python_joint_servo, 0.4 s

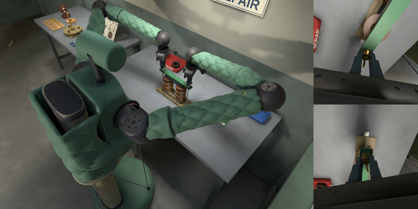R joints 116 41 -109 126 -76 78 -31, 593 -98 215, 0 0 -100, -93 -36 0, 17. L joints 116 47 -109 128 103 -80 7, 588 146 216, 0 0 -100, -94 -35 0, 17. Torso joints 601. Base. Camera -223 -705 1092, 45 51 -74, 74 -67 -1
right.servo_j([2.020, 0.724, -1.908, 2.205, -1.327, 1.355, -0.540])
right.gripper.move(0.017)
left.servo_j([2.023, 0.824, -1.911, 2.237, 1.801, -1.388, 0.125])
left.gripper.move(0.017)
torso.move(0.601)
base.move(0.000, 0.000, 0.000)

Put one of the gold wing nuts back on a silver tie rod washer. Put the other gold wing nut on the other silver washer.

right.servo_j([2.007, 0.722, -1.913, 2.206, -1.343, 1.347, -0.536])
right.gripper.move(0.000)
left.servo_j([2.009, 0.822, -1.916, 2.239, 1.784, -1.379, 0.131])
left.gripper.move(0.000)
